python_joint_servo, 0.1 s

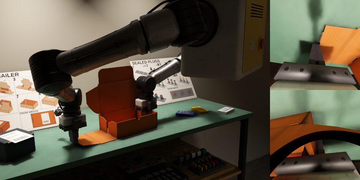R joints 62 40 -99 108 60 -72 92, 419 -163 25, 0 0 -100, -29 -96 0, 9. L joints 69 36 -102 86 73 -66 40, 528 203 24, 0 0 -100, -29 -96 0, 0. Torso joints 402. Base. Camera -284 900 442, 57 -79 -21, -81 -58 -2
right.servo_j([1.089, 0.692, -1.733, 1.878, 1.052, -1.265, 1.598])
right.gripper.move(0.009)
left.servo_j([1.205, 0.624, -1.775, 1.508, 1.273, -1.149, 0.689])
left.gripper.move(0.000)
torso.move(0.402)
base.move(0.000, 0.000, 0.000)

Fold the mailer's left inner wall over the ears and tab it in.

right.servo_j([1.083, 0.693, -1.735, 1.877, 1.050, -1.254, 1.591])
right.gripper.move(0.006)
left.servo_j([1.217, 0.647, -1.748, 1.540, 1.341, -1.139, 0.661])
torso.move(0.401)
